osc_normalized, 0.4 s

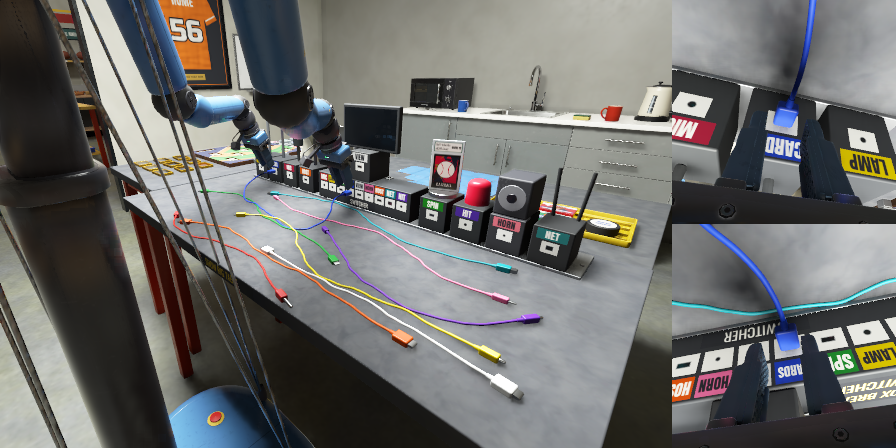R 552 69 87, 42 1 -91, 1 100 1, 30. L 545 458 89, 44 2 -90, -7 100 -1, 30. Base. Camera -172 -624 377, 65 65 -39, 71 -71 -1

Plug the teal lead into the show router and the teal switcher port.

[-0.140, -0.422, 0.108, -0.001, 0.004, -0.319, 0.37, -0.150, -0.116, 0.098, 0.001, 0.001, 0.427, 0.36, 0.000, 0.000, 0.000]
